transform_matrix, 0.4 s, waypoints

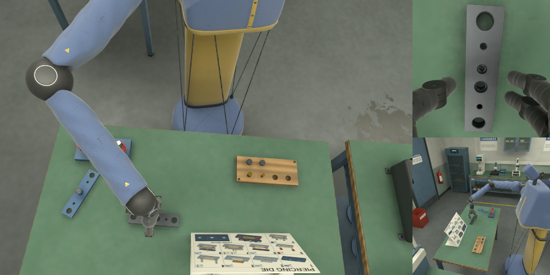R 801 -414 54, 0 0 -100, -97 23 0, 65, tips 0 -44 176, 15 43 178, -15 43 178. Base. Camera 1015 -320 1323, -39 13 -91, 15 99 7
matrix: -0.228 -0.974 -0.004 0.801 -0.974 0.228 -0.001 -0.414 0.002 0.003 -1.000 0.054; gripper: 0.065; thumb: 0.000 -0.044 0.176; index: 0.015 0.043 0.178; middle: -0.015 0.043 0.178
base: 0.000 0.000 0.000

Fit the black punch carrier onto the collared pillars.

matrix: -0.219 -0.976 -0.005 0.801 -0.976 0.219 0.000 -0.415 0.001 0.004 -1.000 0.021; gripper: 0.066
base: 0.000 0.000 -0.001
